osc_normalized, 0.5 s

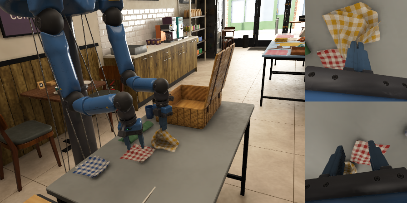R 460 -211 930, 2 19 -98, -89 -44 -10, 50. L 472 26 908, 0 -1 -100, 96 -29 0, 2. Base. Camera 997 -924 1451, -49 80 -34, 87 49 -7

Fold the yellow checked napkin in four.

[0.100, 0.136, -0.054, -0.067, -0.057, 0.327, -0.01, -0.145, 0.044, 0.048, 0.003, -0.004, 0.528, 0.95, 0.000, 0.000, 0.000]
